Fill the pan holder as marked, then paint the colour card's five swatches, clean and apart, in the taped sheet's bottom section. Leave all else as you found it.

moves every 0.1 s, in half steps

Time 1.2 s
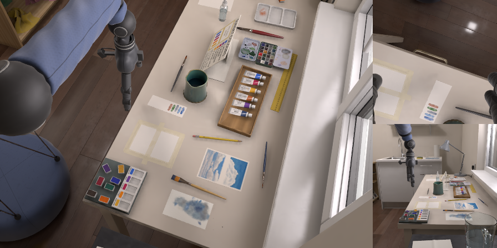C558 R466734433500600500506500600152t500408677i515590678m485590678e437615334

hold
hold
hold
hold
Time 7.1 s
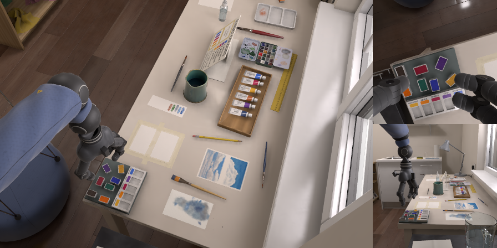C558 R449743363500600500565500576060t500452675i515534663m485534663e407620271

R496516514500520500500t500512484i500490498m500490498
R494516513500522500500t500511488i500488499m500488499
R494516513500522500500t500508494i500494500m500494500
R494516513500520500500t500506498i500495500m500495500
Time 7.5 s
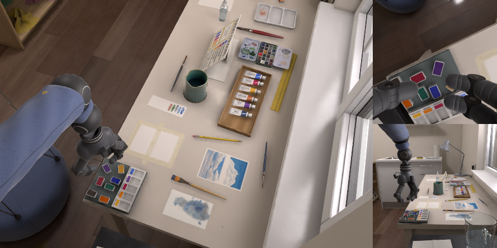C558 R448747366500600500577500564033t500468659i515523660m485523660e409623273

R496518514500520500500t500505500i500496500m500496500e511514505
R495520511500518500500t500505500e509512504
R496522509500514500500t500508500i500498500m500498500
R497524507501508498500t500506500
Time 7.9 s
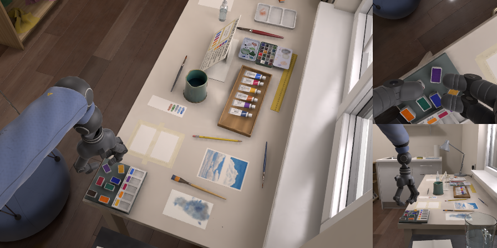C558 R447752368500600500584500554023t500474659i515519660m485519660e412626275

R498526504501504498500t500505500
R499526502t500500499i500499500m500499500
R499524502t500501499i500497499m500497499
R498514504t500501500i500501500m500501500
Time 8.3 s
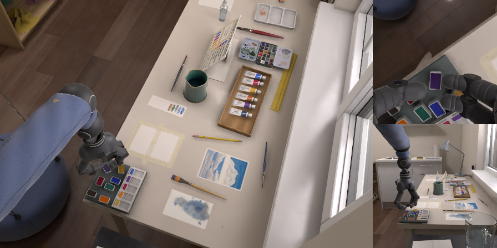C558 R448758368500600500585500552018t500478658i515518660m485518660e414630275

Ri500501500m500501500
hold
hold
R499504502
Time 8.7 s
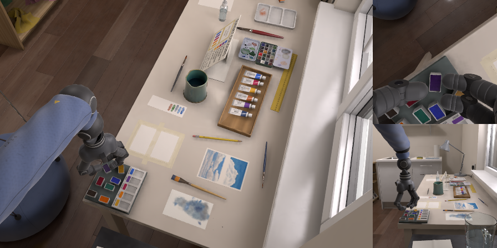C558 R447759368500600500585500552018t500479658i515519660m485519660e414630275

R499510502
R499514502
R499512502
R499508502
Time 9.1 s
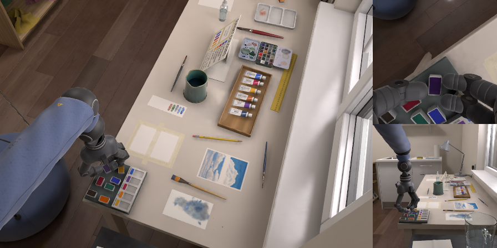C558 R448762368500600500585500552018t500479658i515519660m485519660e415632275

R499504502e502504501
Re500498500
hold
hold
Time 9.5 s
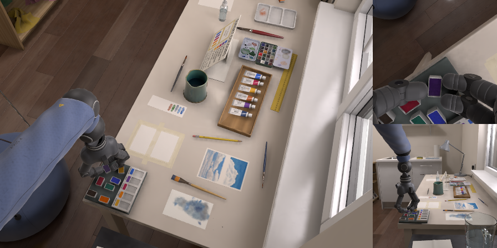C558 R448763368500600500585500552018t500479658i515519660m485519660e415632276

Rt500504500i500496500m500496500
Rt500505500i500495500m500495500
Ri500495500m500495500
Rt500501500i500499500m500499500
Rt500501499i500499499m500499499
